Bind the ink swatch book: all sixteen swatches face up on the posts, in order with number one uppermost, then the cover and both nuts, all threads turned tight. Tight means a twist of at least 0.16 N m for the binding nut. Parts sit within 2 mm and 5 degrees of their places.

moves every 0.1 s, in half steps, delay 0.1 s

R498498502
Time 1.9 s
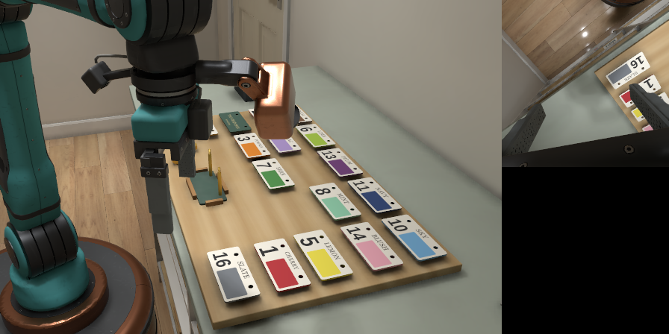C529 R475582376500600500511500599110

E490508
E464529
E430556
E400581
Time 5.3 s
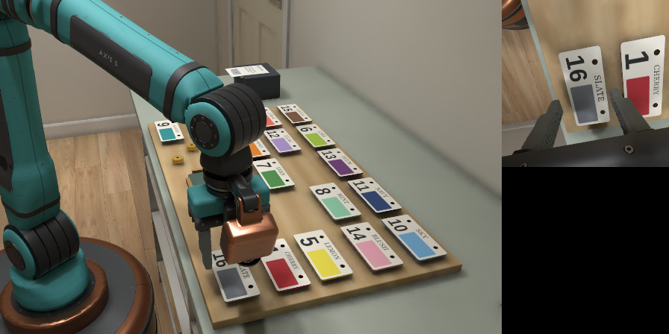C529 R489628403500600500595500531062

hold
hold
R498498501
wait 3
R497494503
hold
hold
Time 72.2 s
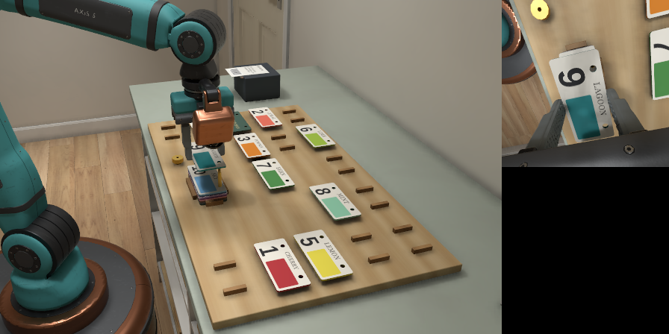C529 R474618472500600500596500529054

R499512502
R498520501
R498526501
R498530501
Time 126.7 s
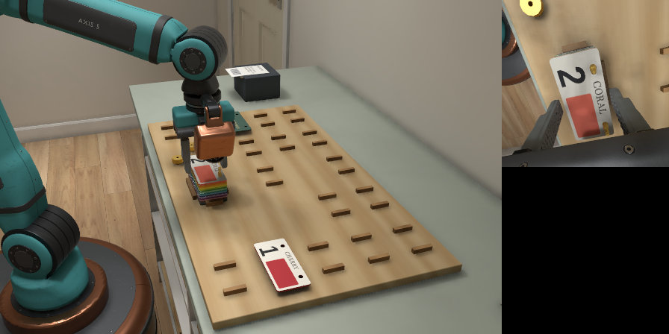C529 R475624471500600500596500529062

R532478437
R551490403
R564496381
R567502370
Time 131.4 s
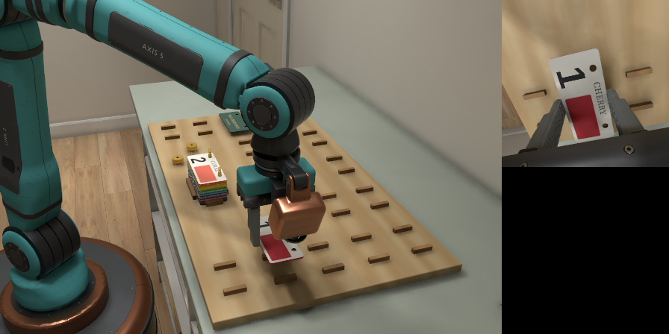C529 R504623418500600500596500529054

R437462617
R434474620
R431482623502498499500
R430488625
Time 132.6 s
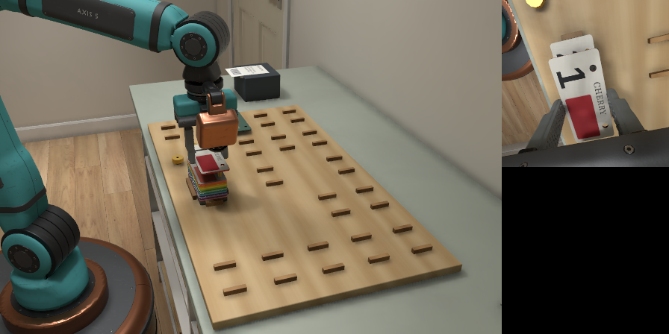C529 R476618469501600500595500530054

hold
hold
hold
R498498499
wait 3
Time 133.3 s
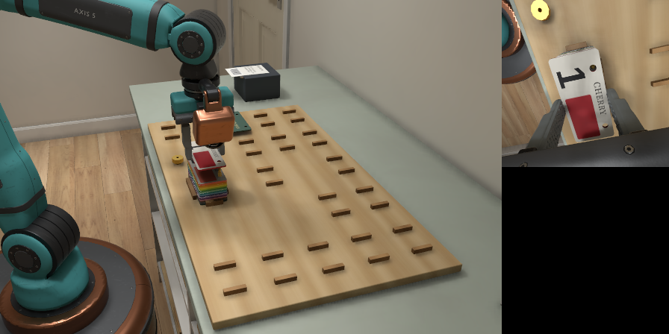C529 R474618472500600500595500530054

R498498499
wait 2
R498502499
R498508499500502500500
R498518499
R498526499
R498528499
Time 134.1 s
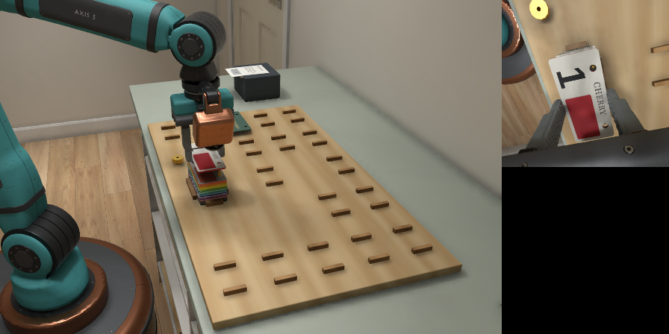C529 R474619472500600500596500530054

R500526500500500500510
R498516501500500500508
R498508501
hold
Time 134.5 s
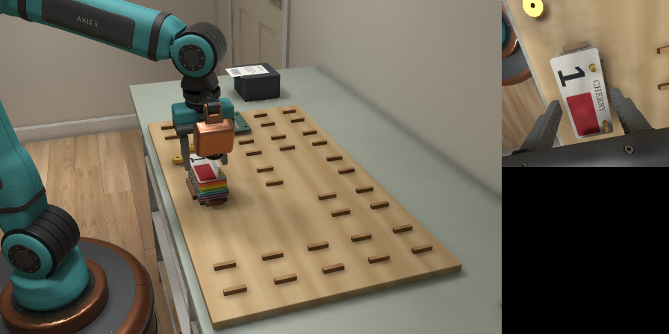C529 R474624472500600501596500529062

hold
hold
R500486500
R500476506
R503472530
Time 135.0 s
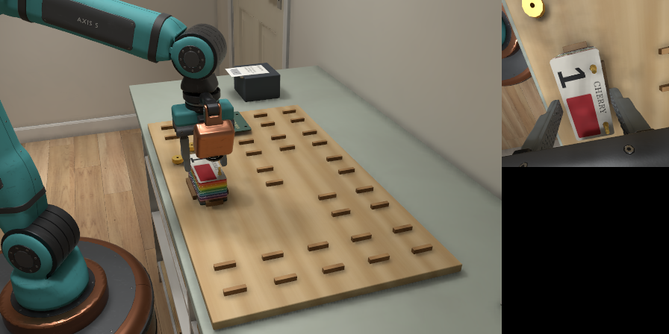C529 R475623472500600500596500529062

R508478563
R514488598
R519494621
R519498636
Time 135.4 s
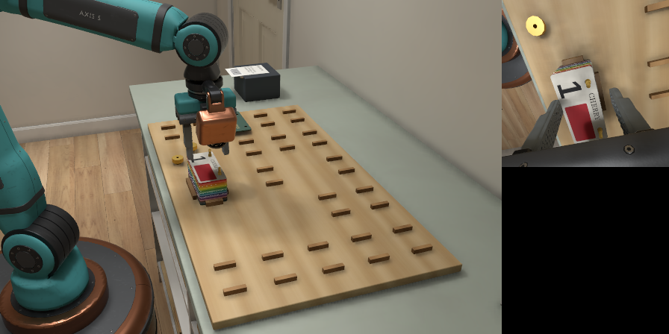C529 R476620482500600500596500529062

R522502641501500498500
R521506644
R521510644
R521514644
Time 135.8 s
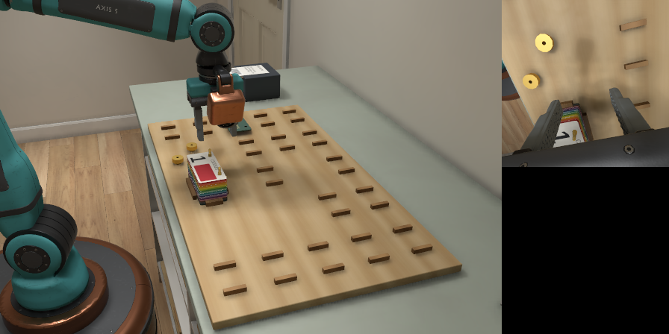C529 R480621504501600499596500529062

R521516642
R521520642
R522522641
R518522631
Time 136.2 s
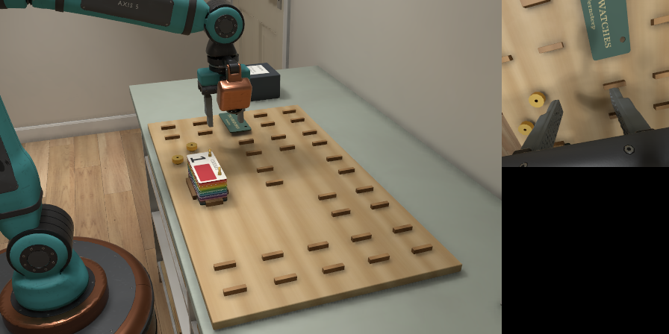C529 R483624527501600499596500529062

R517522616
R512518590
R508512561
R505506533
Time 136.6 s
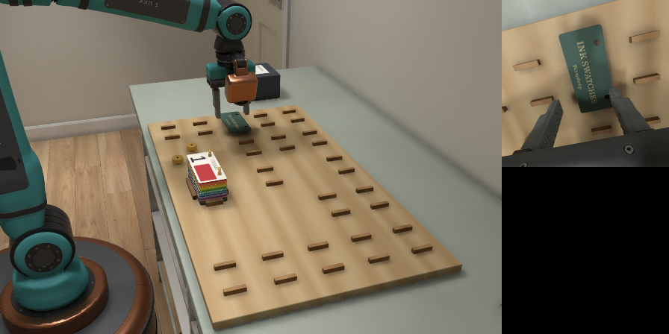C529 R486627545501600499596499529062

R500502515
R499500504500500500500
hold
hold
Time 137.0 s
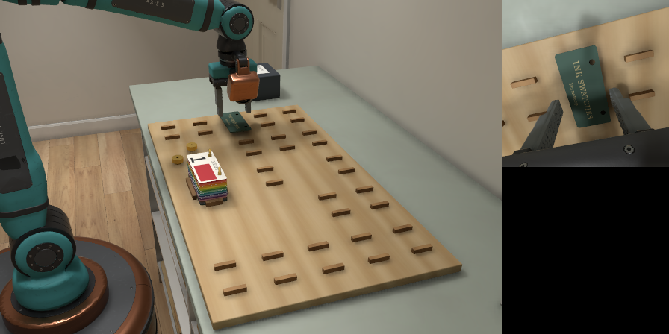C529 R487628548501600500596499529062

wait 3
R499496498
hold
hold
R498508499
R498518501501500502500
R499530502
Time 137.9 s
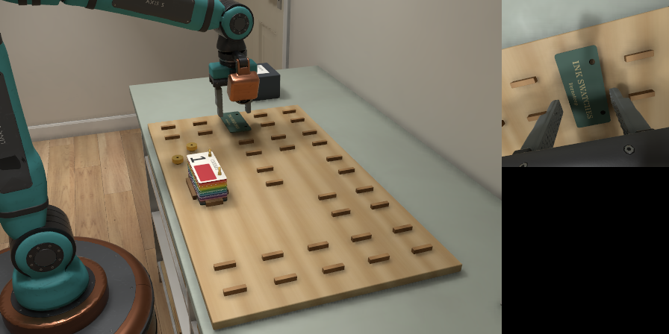C529 R487629548500600500596500529062

R499532502
R500526500
R498518499
hold
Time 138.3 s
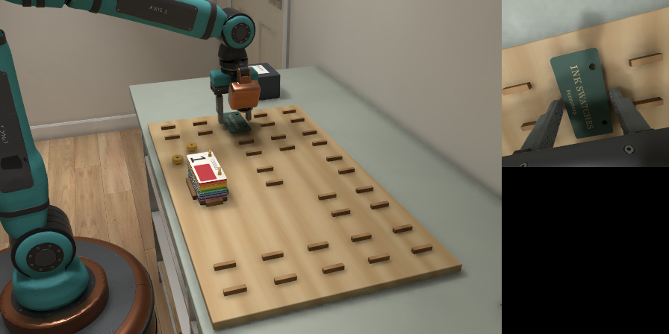C529 R487634548499600500596501529062

hold
hold
R498498499500500500482
hold
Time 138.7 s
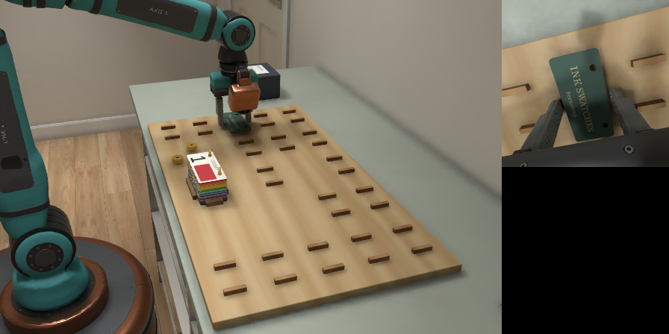C529 R487635548499600500596501529055

hold
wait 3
R499484498
R498468493
R496444474
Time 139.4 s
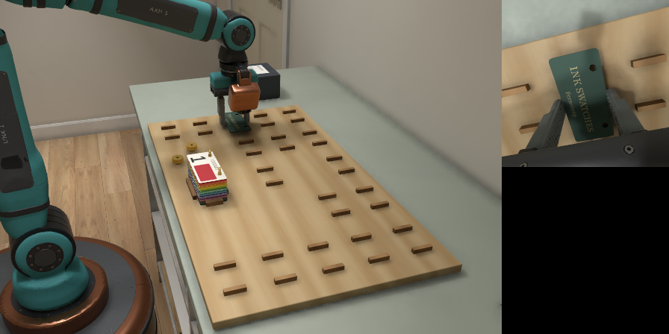C529 R487634548499600500596501529054

R491428449
R485426414501500498500
R478436387
R476452367
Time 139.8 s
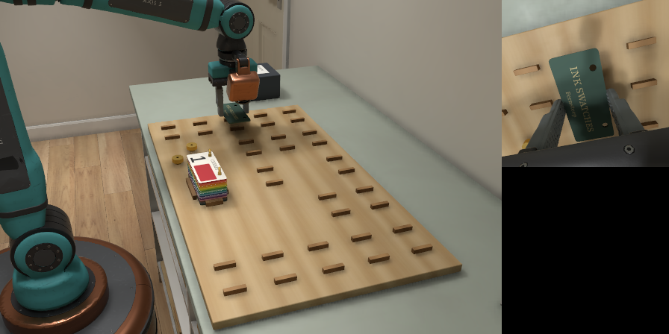C529 R486625542500600500596500529054

R474464358
R474476354
R474486354
R474492352
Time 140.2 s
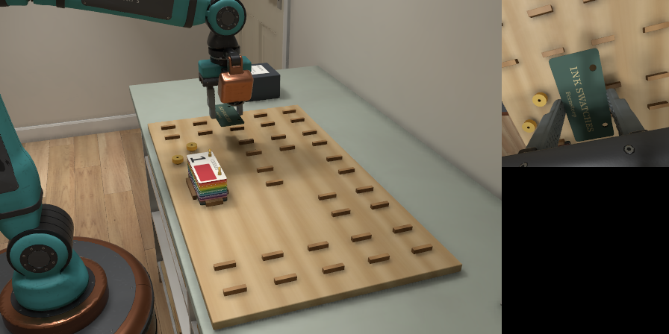C529 R482618517500600501596500529054

R474496352
R474498352
R474500354
R475502363
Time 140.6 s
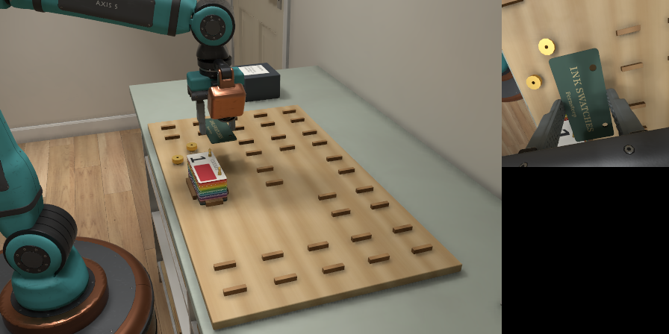C529 R478617494500600501596500529054

R477502376
R482502402
R488500431
R493500462
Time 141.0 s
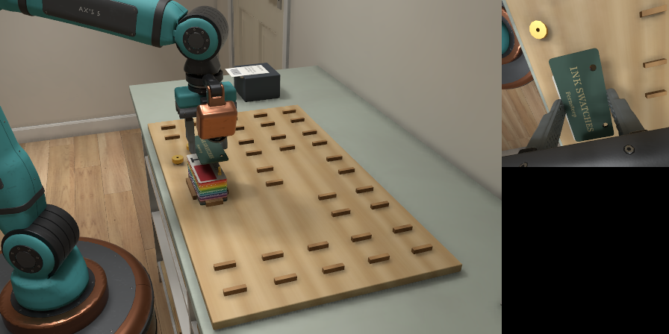C529 R475618476500600501596500529054

hold
hold
R498498499
hold
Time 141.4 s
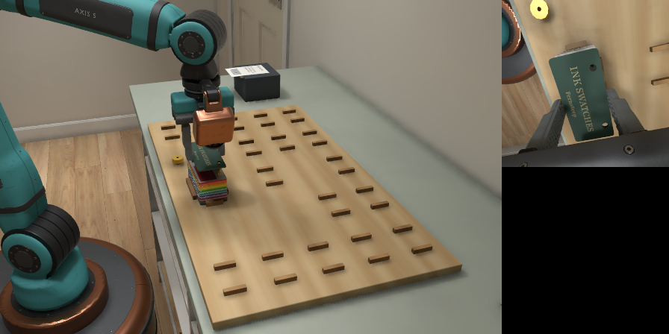C529 R475618471500600500596500529054

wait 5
R499502502
R499508502
R498516501501498498500
R498524501
R497526501
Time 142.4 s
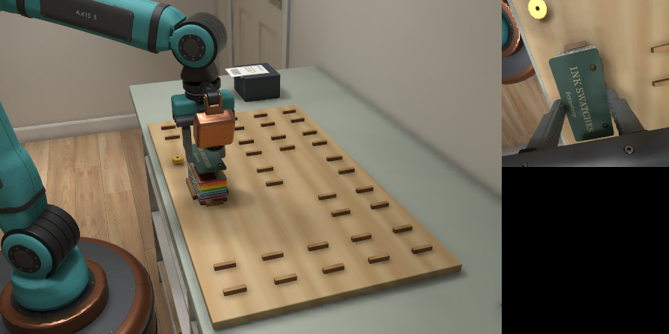C529 R474620472500600500595500530054

R498522499500500500510
R498514499500500500508
R498506499
hold
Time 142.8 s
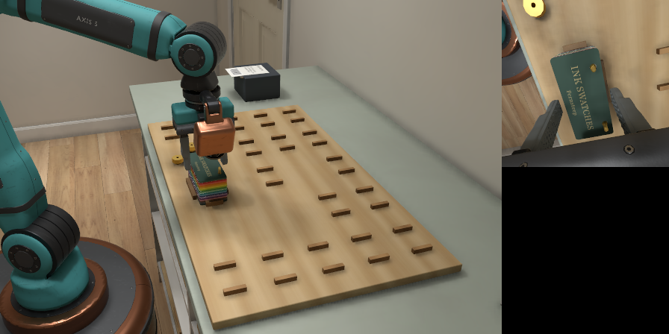C529 R475623472500600501595499530062

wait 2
R497492501
R497486501497498501492
R494474505497480501500
R490466512499456502491
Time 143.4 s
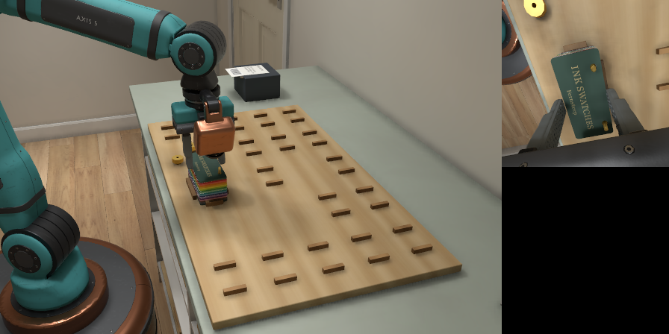C529 R474622472500600500595500531054

R480464527500422500500
R469470543500396500491
R458486561500378500500
R451500571500370500500
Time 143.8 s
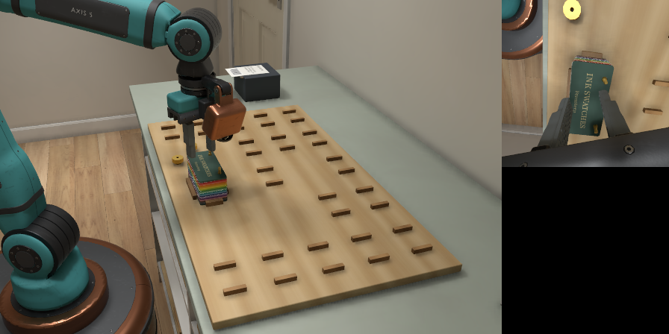C529 R471617477500600499568501574036

R447516576501366499500
R445528575502366499500
R448536570502366499500
R455542563502366500500
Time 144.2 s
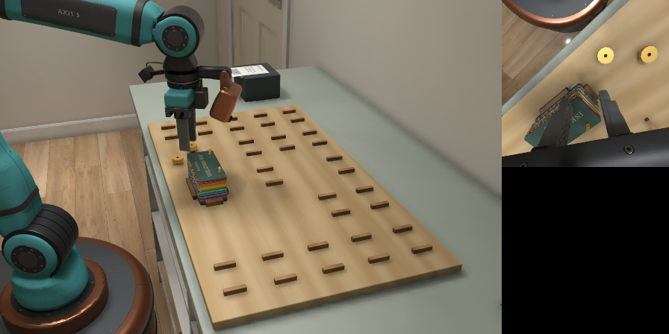C529 R462621489500600499500501600036

R462540552502366502500
R470536541502370500500
R477528530502388501500
R486518519500412500500
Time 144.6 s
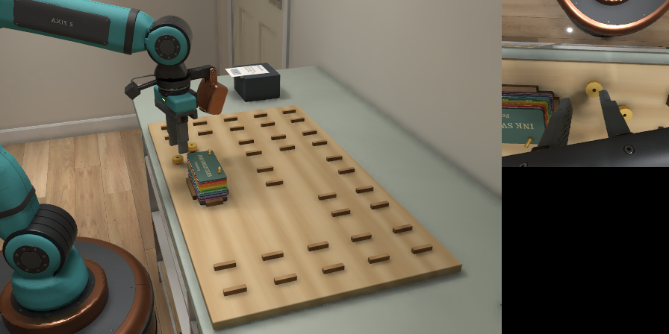C529 R458627496500600500440500580036

R492510512500444500500
hold
hold
hold
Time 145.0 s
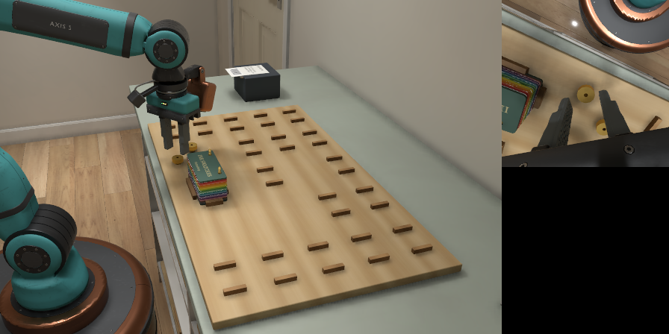C529 R456628498500600500418500557036

hold
R498510501
R498520501501502502500
R498534501
R498538501
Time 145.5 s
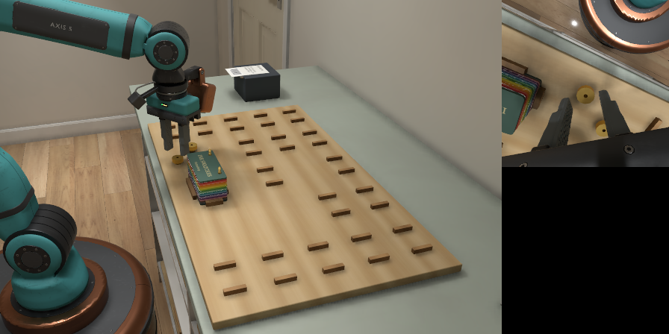C529 R456630498500600500418500557036

R498532501
R498520501
hold
R498504501
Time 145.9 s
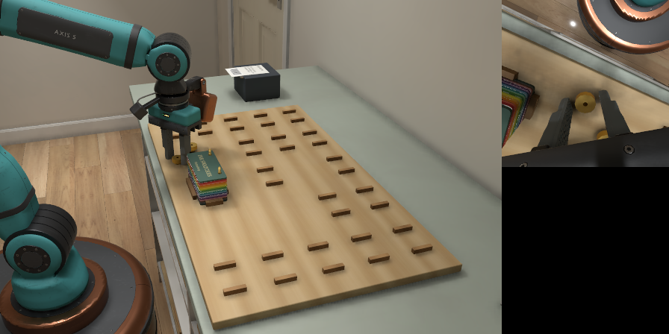C529 R456635498499600500418499557036

hold
R498500501500500500475
hold
hold
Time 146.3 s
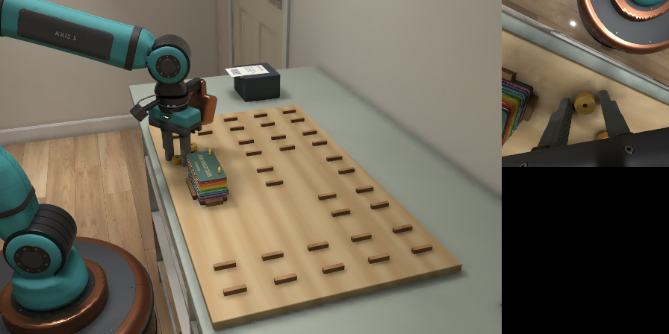C529 R456636499499600500418499557029

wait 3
R497490499499500498500
R499480498501498497500
R501460497501480497500
R503442498501456497500
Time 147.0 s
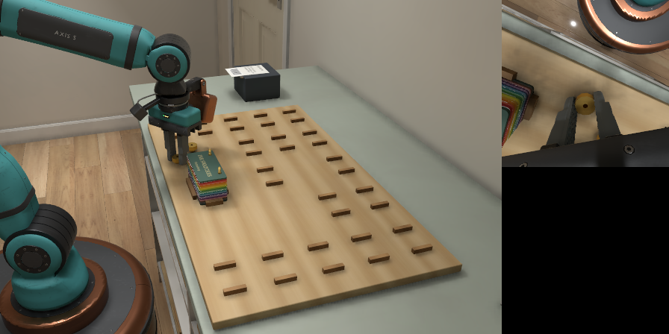C529 R456635499500600500418500557023

R511422491499422498500
R520410482500396500500
R535410470500380500500
R548418461500374500500
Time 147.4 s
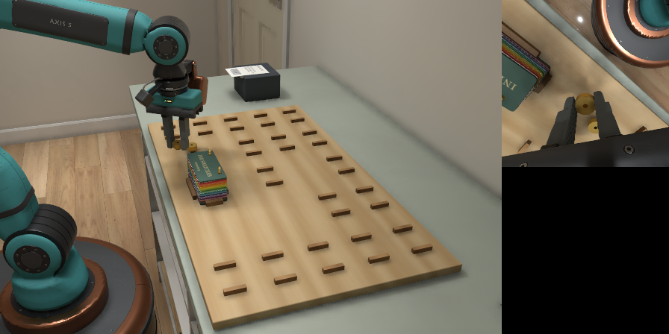C529 R459623497501600501401501517023

R558436451498374500500
R565454446498374500500
R564474447498372499500
R556490451500372500500
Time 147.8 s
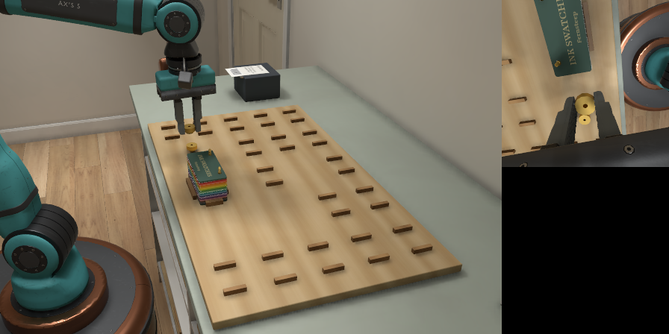C529 R468613489500600501414501449023

R542498461500384500500
R530500474499404499500
R516500484497438499500
R506500495497466499500
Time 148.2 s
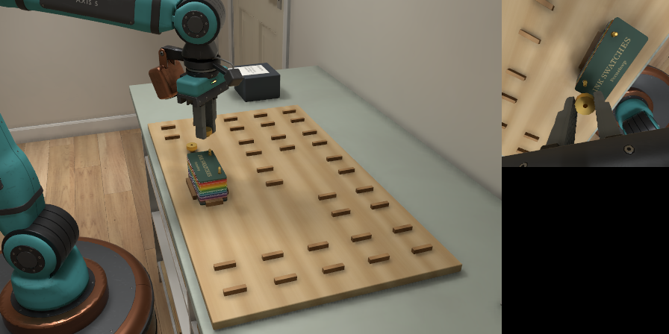C529 R475612483500600501455501411023

hold
hold
R498498501
hold
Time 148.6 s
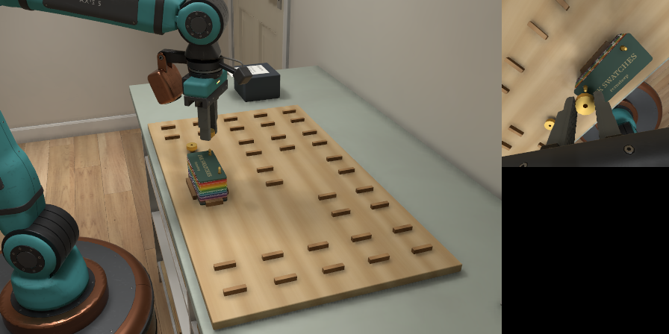C529 R476612483500600500469500405023

R497500499
R500508500
R500518500
R500528500
R498530501
R498530501
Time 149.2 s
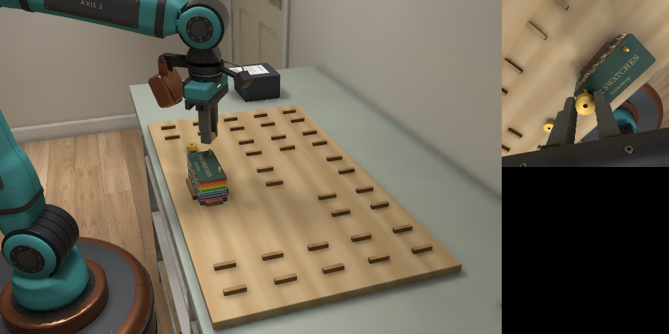C529 R476616483500600500468500405023

R498524501
R498520501
R497514499
R497510499
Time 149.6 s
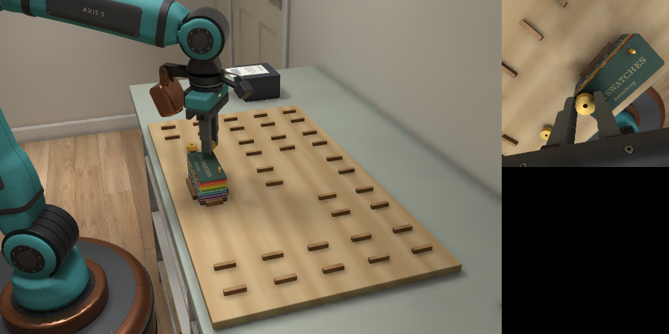C529 R476620483500600500468500405023

R498506501500518500500
R498502501500560500500
R498500501502604499500
R498500501502634499500
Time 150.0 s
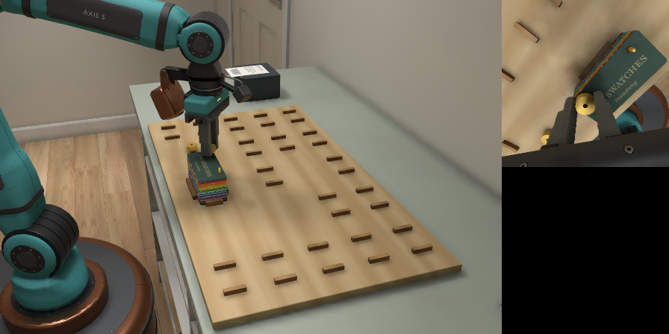C529 R476621483500600500453500412023

R497500499502646499500
R497500500501646499500
R498500499501646498500
R498500499500644500500
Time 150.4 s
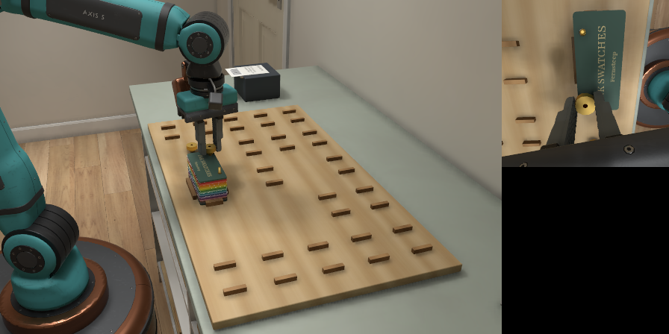C529 R476621482500600500408500462023

R498500500500644500500
R498500500500642500500
R498500500500642498500
R498500501499642498500
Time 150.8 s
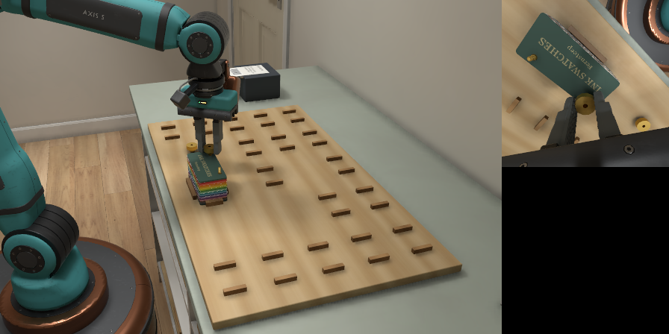C529 R476621482500600500408500540023

R497500499499644498500
R497500500500644500500
R497500501498644499500
R498500499498644499500
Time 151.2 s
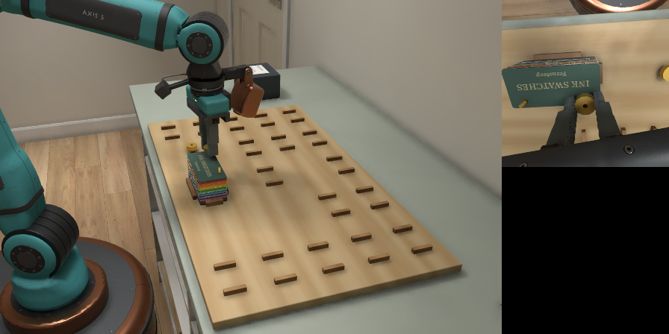C529 R476621482500600500464500593023

R498500500498642500500
R498500500500644500500
R498500500498646500500
R498500501498650501500
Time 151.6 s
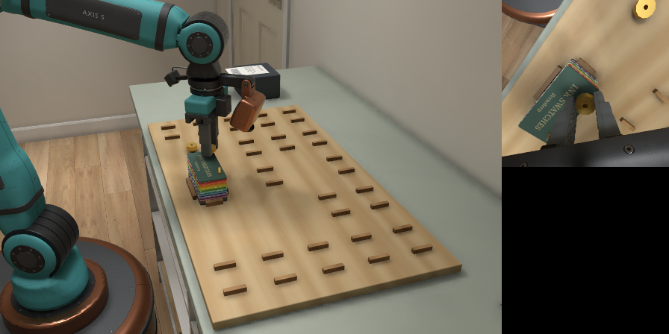C529 R476621482500600500551500586023

R497502500498650501500
R497502500500650500500
R497502501500650500500
R497502501499650502500
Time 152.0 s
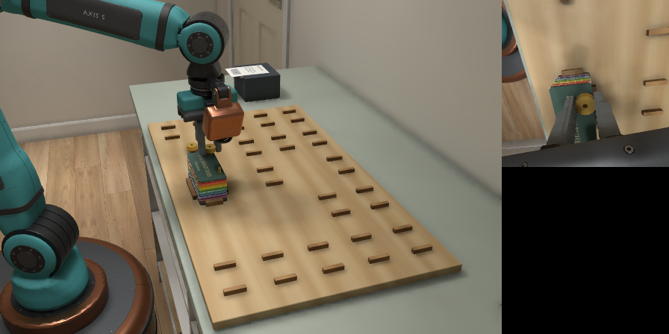C529 R476621483500600500598500520023

R498502500500650502500
R498502500500650502500
R498502501501650502500
R498502501501650502500
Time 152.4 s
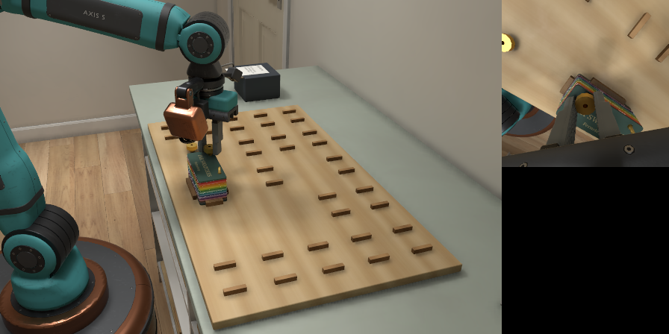C529 R476621483500600500581500441023

R499502501501650501500
R497502500500618500500
R497502501502572501500
hold
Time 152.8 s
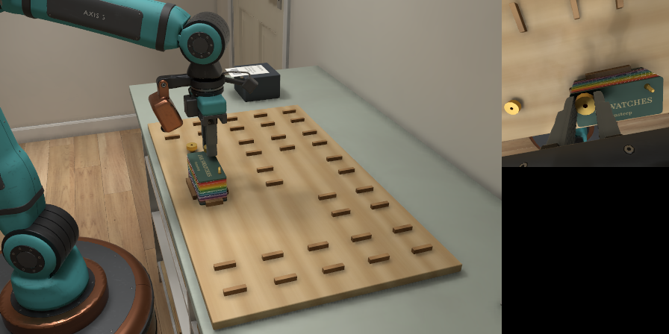C529 R476621483500600500517500402023

hold
R498502500500502500500
hold
hold
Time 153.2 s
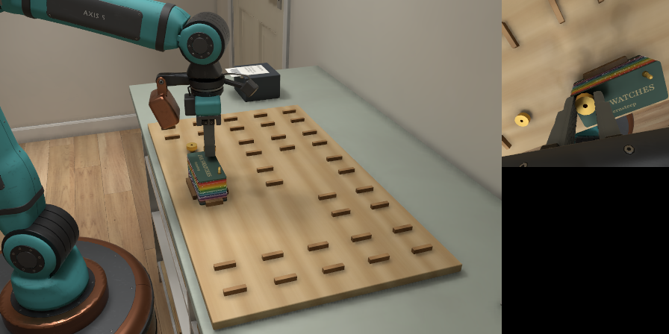C529 R476621483500600500509500400023

hold
R498498500500500500500
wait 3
R498498500500500500510
R498498500500500500508
hold
hold
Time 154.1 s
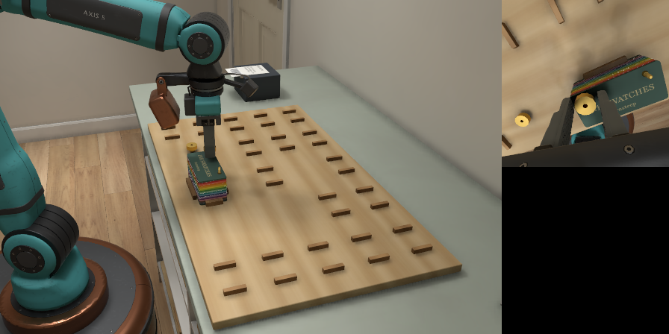C529 R476621482500600500509500400031

R498498500500492500500
R498500500500456500500
R498500502500416500500
R498500502500384500500
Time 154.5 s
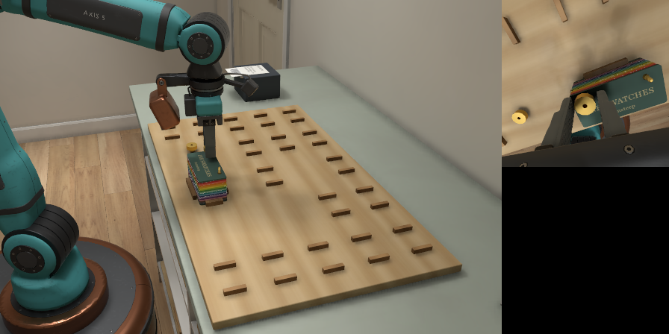C529 R476622482499600500527501404031

R499500502500368500500
R498498499500362500500
R498498499500360500500
R497498500500360500500
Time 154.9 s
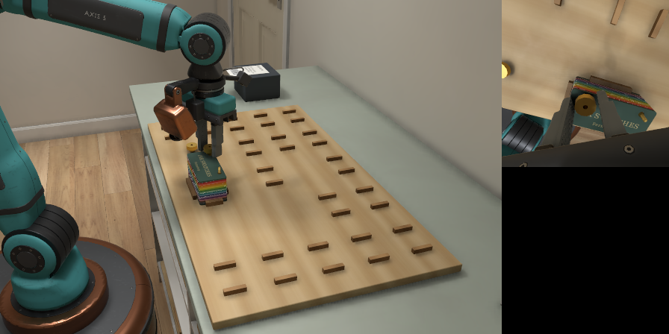C529 R476622483499600500580501440031

R498498501500360500500
R498498501500358500500
R498498500500358498500
R498498500500358498500
